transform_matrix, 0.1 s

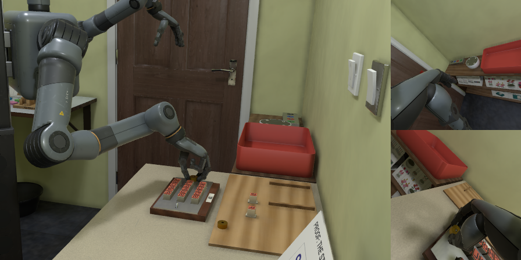R 412 -340 38, 0 -1 -100, 88 -47 0, 19, tips 17 29 123, 25 63 124, 6 65 125, -13 42 57. L 589 148 413, 0 0 -100, -100 0 0, 96, tips 17 13 122, 29 -106 123, 6 -107 125, -18 -107 121. Camera -250 -1318 506, 54 80 -26, 83 -55 5
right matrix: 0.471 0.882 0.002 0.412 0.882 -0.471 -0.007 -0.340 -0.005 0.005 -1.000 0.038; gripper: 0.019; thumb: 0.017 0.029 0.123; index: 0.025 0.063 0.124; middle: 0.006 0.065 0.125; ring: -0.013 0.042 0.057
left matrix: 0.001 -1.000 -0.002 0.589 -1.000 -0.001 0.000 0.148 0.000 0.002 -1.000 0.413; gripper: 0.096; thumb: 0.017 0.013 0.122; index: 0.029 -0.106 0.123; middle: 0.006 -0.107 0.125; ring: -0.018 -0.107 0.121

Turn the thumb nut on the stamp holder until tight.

right matrix: 0.486 0.874 -0.002 0.411 0.874 -0.486 -0.009 -0.340 -0.009 0.002 -1.000 0.038; gripper: 0.020; index: 0.025 0.064 0.124; middle: 0.006 0.066 0.125; ring: -0.013 0.041 0.058
left matrix: 0.001 -1.000 -0.001 0.588 -1.000 -0.001 0.000 0.148 0.000 0.001 -1.000 0.414
